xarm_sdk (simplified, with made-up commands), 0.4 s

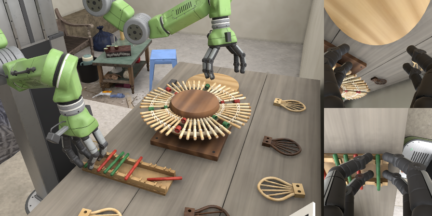R 425 -223 33, 10 2 -99, -98 -19 -10, 16, tips 18 -16 146, 18 15 147, -18 16 147, -18 -16 147. L 566 297 104, 24 -18 -95, 59 81 0, 99, tips 18 58 147, 18 -57 147, -18 -58 147, -18 57 146. Base. Camera 929 -579 537, -50 69 -52, 82 57 -4
right.set_servo_cartesian([424.8, -222.8, 33.4, -174.2, -0.2, -79.2])
right.set_gripper_position(105)
right.move_thumb(18.4, -16.1, 146.3)
right.move_index(18.4, 15.5, 146.8)
right.move_middle(-18.4, 15.7, 146.6)
right.move_ring(-18.4, -16.2, 146.8)
left.set_servo_cartesian([565.8, 297.0, 104.5, -179.8, 17.4, 144.2])
left.set_gripper_position(668)
left.move_thumb(18.4, 57.7, 146.7)
left.move_index(18.4, -57.4, 146.7)
left.move_middle(-18.4, -57.6, 146.6)
left.move_ring(-18.4, 57.4, 146.4)
base.move(0.0, 0.0, 0.0)

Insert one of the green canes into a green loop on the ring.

right.set_servo_cartesian([424.7, -222.7, 32.0, -174.1, -0.1, -79.3])
right.set_gripper_position(52)
right.move_thumb(18.4, -12.1, 146.3)
right.move_index(18.4, 10.2, 146.5)
right.move_middle(-18.4, 10.7, 146.6)
right.move_ring(-18.4, -11.2, 146.8)
left.set_servo_cartesian([565.5, 297.0, 104.6, -179.8, 17.4, 144.2])
left.set_gripper_position(671)
left.move_thumb(18.4, 57.9, 146.6)
left.move_index(18.4, -57.8, 146.6)
left.move_middle(-18.4, -58.0, 146.5)
left.move_ring(-18.4, 57.8, 146.4)
base.move(0.1, 0.0, 0.0)
